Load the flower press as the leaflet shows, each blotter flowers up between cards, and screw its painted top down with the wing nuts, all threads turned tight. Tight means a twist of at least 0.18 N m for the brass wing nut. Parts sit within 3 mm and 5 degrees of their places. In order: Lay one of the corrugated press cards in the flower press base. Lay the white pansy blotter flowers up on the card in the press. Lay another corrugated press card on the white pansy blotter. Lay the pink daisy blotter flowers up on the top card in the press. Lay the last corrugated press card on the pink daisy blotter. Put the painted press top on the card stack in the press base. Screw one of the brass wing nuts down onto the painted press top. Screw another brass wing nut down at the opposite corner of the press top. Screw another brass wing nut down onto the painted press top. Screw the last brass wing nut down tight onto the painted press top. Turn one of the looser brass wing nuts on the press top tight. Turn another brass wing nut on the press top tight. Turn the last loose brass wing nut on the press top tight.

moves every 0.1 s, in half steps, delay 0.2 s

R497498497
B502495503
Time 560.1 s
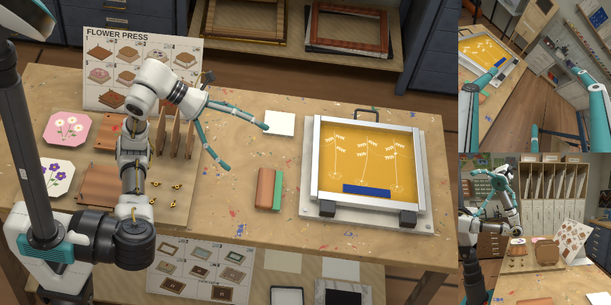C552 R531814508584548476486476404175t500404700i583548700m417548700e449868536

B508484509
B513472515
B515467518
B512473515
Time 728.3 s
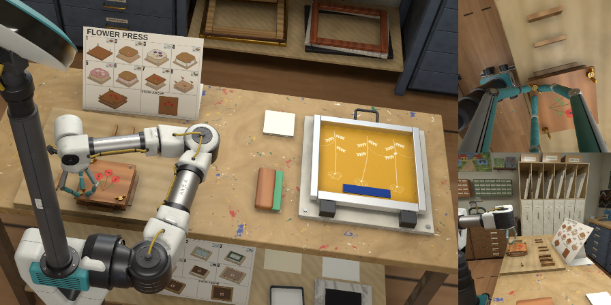C552 R409908526500600500587500548018t500485700i513508699m486508699e500837519

hold
hold
Ri498499499
R499496499500480500500
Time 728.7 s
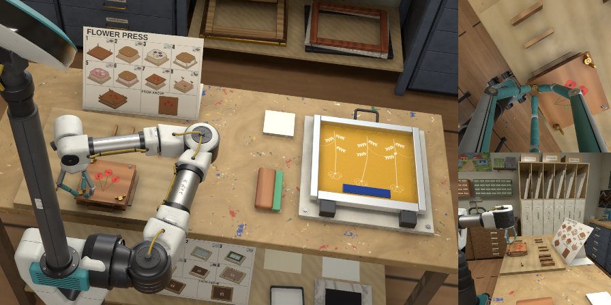C552 R409908526500600500592500540019t500484699i513508699m486508699e500837519

R499494501500448500500t500502500i496497499m504497499
R500486503500410500500t500506498i491495497m509495497
R500476506500378500500t500503499i495497498m505497498
R499470507501360499500t500497501i504502501m496503501
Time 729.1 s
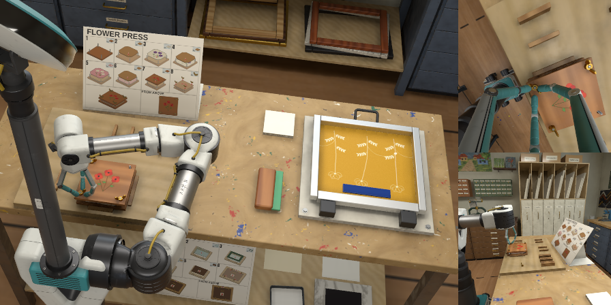C552 R409908526500600500584500554014t500486699i512507699m489506699e500837519

R498472509501350499500m493504502
R495480503501348499500i505503502
R493490496500346500500e493508502
R492496491500346500500e500508500
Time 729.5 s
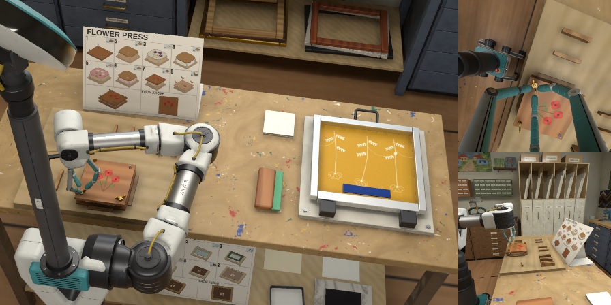C552 R409903528500600500521500598018t500484699i513507699m487507699e500837519

R496498486500346500500e503512500
R499502489500346500500
R504508496500346500500
R501516501500374500500
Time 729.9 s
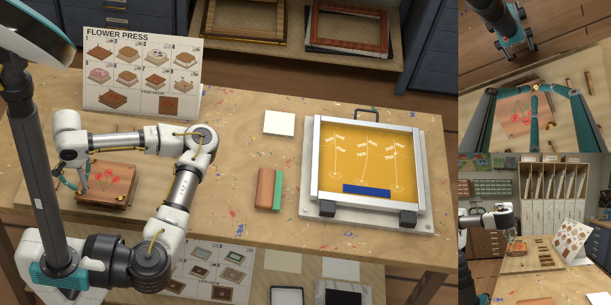C552 R408903526500600500438500579019t500484699i514508700m487508699e499839519

R500528500501426499500
R497528497501498499500
R497520495501564499500
R494508492500610500500
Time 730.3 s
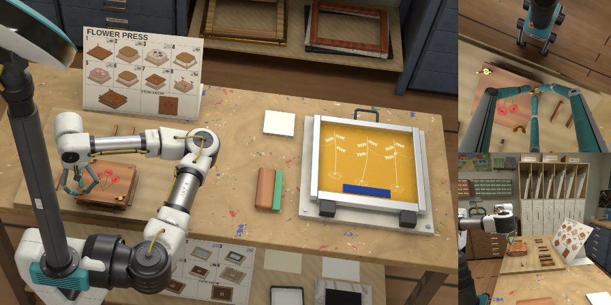C552 R409907527500600500404500529019t500484699i514508700m487508699e500844519

R492502491500632500500
R491500492500640500500e497490500
R490500494500644500500i499501500e497488500
R488498495500644500500
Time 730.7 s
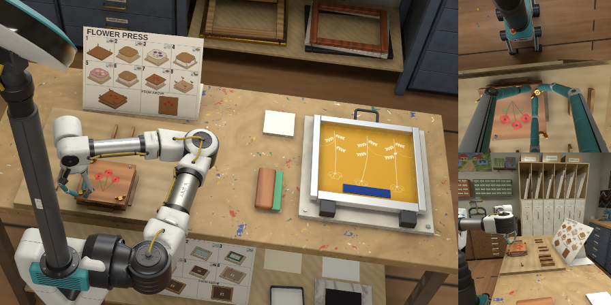C552 R408908526500600500435500576020t500484699i514507700m486509699e499844519

R489498498500644500500i499502500m501498500
R489498501500644500500
R490498502500644500500
R490498502500644500500i498503500m502497500
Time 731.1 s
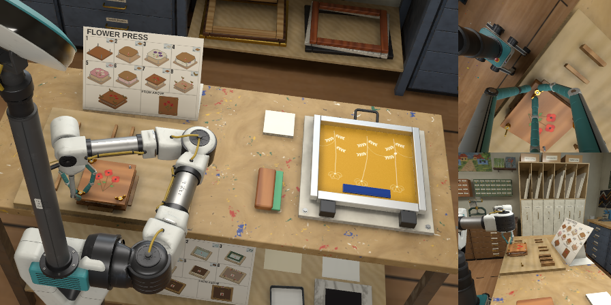C552 R407908525500600500511500599020t500484699i514507700m486509700e498842519

R490498505500644500500
R492500503500620500500e500490500
R495500503500576500500m501497499
R497498500
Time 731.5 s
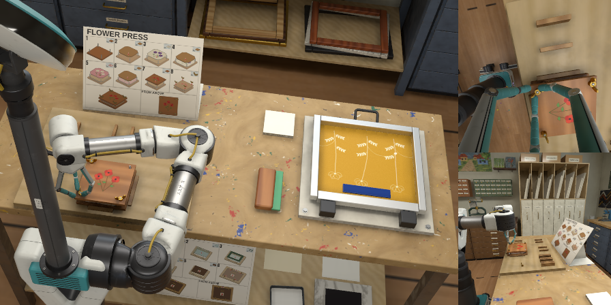C552 R406908526500600500580500560019t500484699i514508700m486508700e496841520

hold
hold
R497498497
R497496497
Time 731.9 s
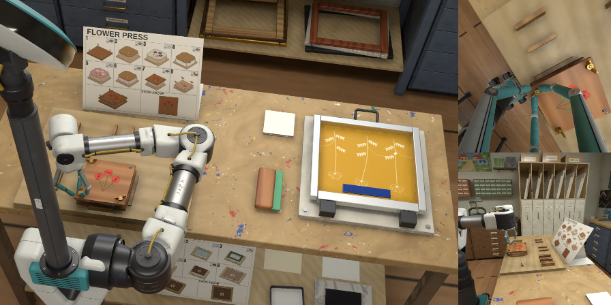C552 R405908526500600499592500540019t500484699i514508700m486508700e496840520

R497482497
R499466499
R504456501
R514458502499496499500
R534472507499476499500i500499500m500501500
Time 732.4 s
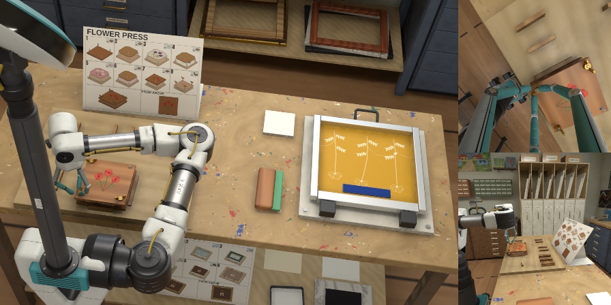C552 R405904526500600500592500540018t500484699i513510700m487506699e496837520

R556482510500450500500i501498500m499502500
R585492516500414500500
R607496518500386500500
R622500523500366500500
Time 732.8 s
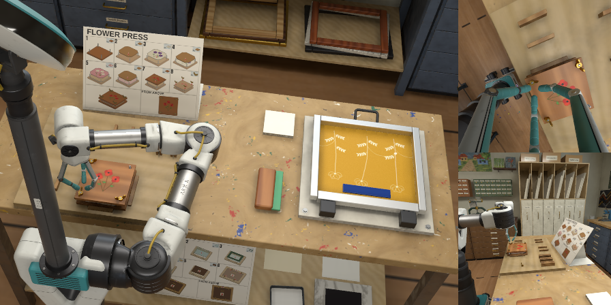C552 R412901528500600499584500555018t500484699i513508700m487507699e501836518

R629500524500358500500
R633500525500354500500
R633500525500354500500
R632500524501354499500
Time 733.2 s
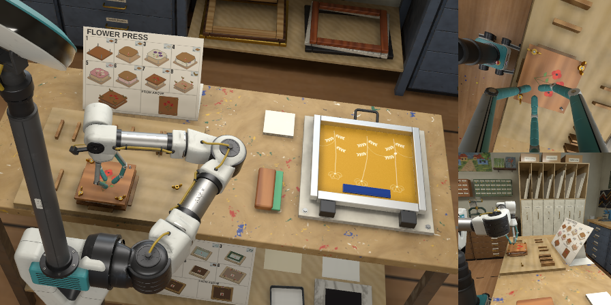C552 R432901532500600500524500597019t500484699i514508700m486508699e518840511

R629500524501356499500t500497500i502502500m498502500e588514426
R627502522501358499500t500493500i506504500m494504500e581512425
R626508524501362499500e574512424
R620522521500378497500
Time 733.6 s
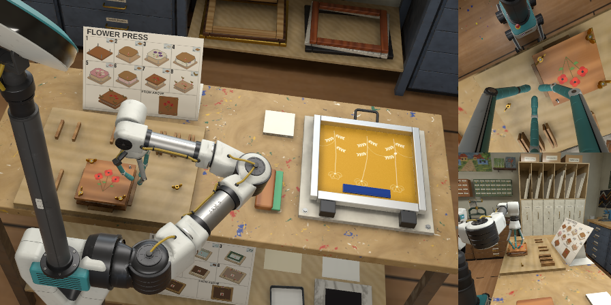C552 R454901536499600500445500584023t500482699i515509700m485509699e534844499

R613538520500398497500i501500500
R593546516500432497500
R574548513
R544534507501486499500
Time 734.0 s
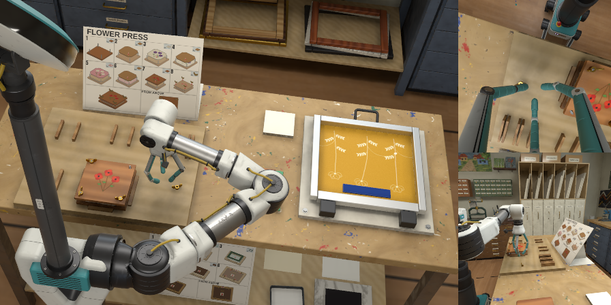C552 R474905540500600500405500532033t500477699i519511700m480512699e545847487

R521518503
hold
hold
hold
